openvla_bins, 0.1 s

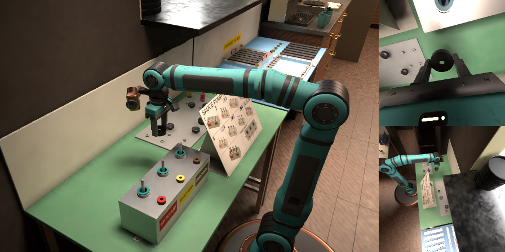R -115 13 1220, -2 83 55, -49 47 -73, 53. Base. Camera 1666, 3 -84 -54

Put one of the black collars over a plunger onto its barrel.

126 135 110 128 128 128 100 128 128 128
